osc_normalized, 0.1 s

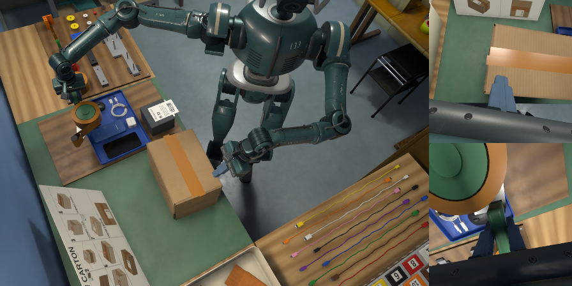R 230 -745 141, -2 0 -100, 44 -90 0, 22. L 536 -147 266, 25 -52 -82, -90 -44 1, 0. Base. Camera 987 -219 1268, -49 5 -87, -10 99 11

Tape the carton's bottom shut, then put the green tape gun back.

[0.000, 0.000, 0.000, 0.000, 0.000, 0.000, 0.99, 0.000, 0.000, 0.000, 0.000, 0.000, 0.000, 1.00, -0.034, -0.093, 0.041]
